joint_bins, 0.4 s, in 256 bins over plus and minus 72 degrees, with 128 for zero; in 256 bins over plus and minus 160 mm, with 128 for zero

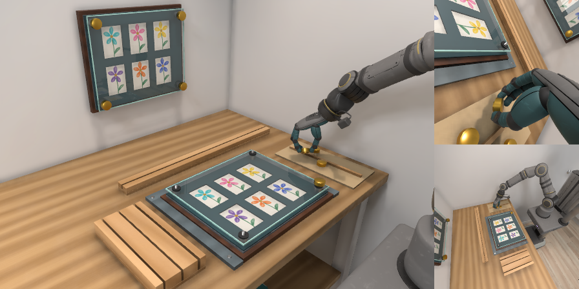R joints 68 36 40 100 11 31 -73, 486 -214 50, -1 -10 -100, 91 41 -5, 19, tips 13 22 104, 20 54 106, 6 53 105. Torso joints 532. Base. Camera 12 585 511, 64 -62 -45, -68 -73 2

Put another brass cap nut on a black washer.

95 100 118 145 103 130 151 12 128 129 128 127 126 127 127 126 127 128 128 128 128
